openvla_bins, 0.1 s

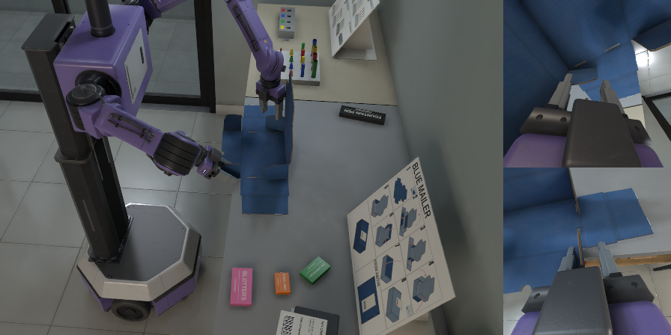R -59 25 1590, 80 45 41, -1 69 -73, 42. L 70 -196 1740, 5 71 71, -77 -42 48, 55. Base. Camera 1175, 2 -70 -71

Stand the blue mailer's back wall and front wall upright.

126 127 128 128 131 126 114 128 128 128 128 128 128 148 128 128 128
